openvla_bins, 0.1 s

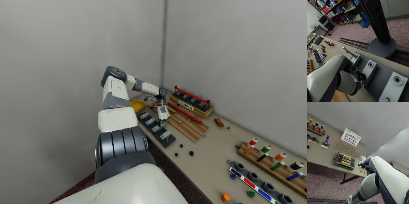R 463 395 -243, 0 81 59, 92 -23 32, 96, tips 15 -12 123, 21 106 124, 4 106 125, -13 107 122, -28 104 102. L 52 157 729, 0 81 59, -21 -58 79, 8, tips 19 -31 124, 15 -62 125, 6 -45 63, -10 -43 56, -22 -41 51. Base. Head 67 36. Camera 609, 0 -81 -59

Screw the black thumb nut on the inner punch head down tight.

128 128 128 128 128 128 255 128 128 128 128 128 128 128 128 128 128 128 128 128 128 128 128 128 128 128 132 131 0 128 128 128 128 128 128 128 128 128 128 128 128 128 128 128 128 128 128 128 128
